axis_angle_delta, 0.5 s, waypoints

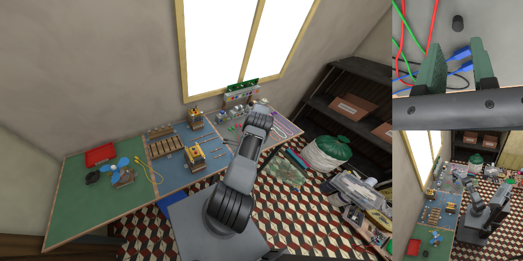R 434 -481 58, 0 1 -100, -1 -100 -1, 30. Base. Camera 12 134 763, 61 -27 -75, -41 -91 0

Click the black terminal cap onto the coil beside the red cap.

position: 1.6 -0.3 -4.1; rotation: -0.61 -0.03 0.79 0.9; gripper: 2.1
base: 0.0 0.0 0.0
